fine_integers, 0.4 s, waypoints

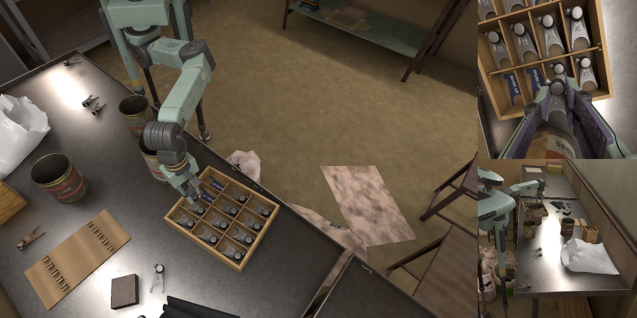R 864 153 102, 9 11 -99, 60 -80 -4, 21. Base. Camera 1266 256 840, -57 6 -82, 11 99 -1
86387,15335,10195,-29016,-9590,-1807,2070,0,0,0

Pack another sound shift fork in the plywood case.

84271,19798,8795,-27833,-13026,-1950,1635,5,2,0
